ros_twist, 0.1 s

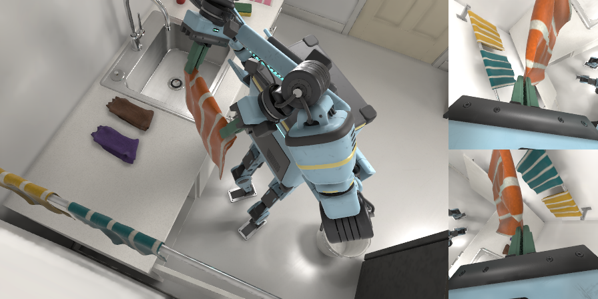R 334 -91 1557, 55 26 -79, 82 0 57, 3. L 337 96 1555, 54 -24 -80, -83 1 -56, 3. Base. Camera 541 368 2173, -26 -35 -90, -88 47 7

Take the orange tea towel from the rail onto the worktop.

right_twist: {linear: {x: 0.000, y: 0.000, z: 0.000}, angular: {x: 0.00, y: 0.00, z: 0.00}}
right_gripper: {position: 0.000}
left_twist: {linear: {x: 0.000, y: 0.000, z: 0.000}, angular: {x: 0.00, y: 0.00, z: 0.00}}
left_gripper: {position: 0.006}
cmd_vel: {linear: {x: -0.086, y: -0.016}, angular: {z: -0.41}}
